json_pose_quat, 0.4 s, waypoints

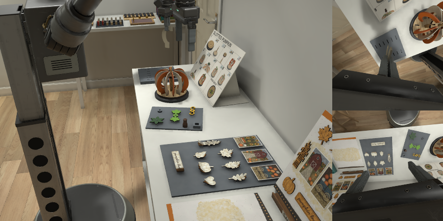R 453 -358 442, 0 0 -100, 0 100 0, 110. L 614 374 289, 0 0 -100, -74 -68 0, 3. Base. Camera 81 -1386 783, 25 84 -48, 96 -29 -2
{"right": {"position": [0.453, -0.358, 0.442], "rotation": [0.000, 0.000, -1.000, 0.000], "gripper": 0.110}, "left": {"position": [0.614, 0.374, 0.289], "rotation": [0.003, -0.916, 0.402, 0.000], "gripper": 0.003}, "base": [0.000, 0.000, 0.000]}

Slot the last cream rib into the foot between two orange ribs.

{"left": {"position": [0.601, 0.265, 0.288], "rotation": [-0.001, -0.693, 0.721, 0.001], "gripper": 0.000}}
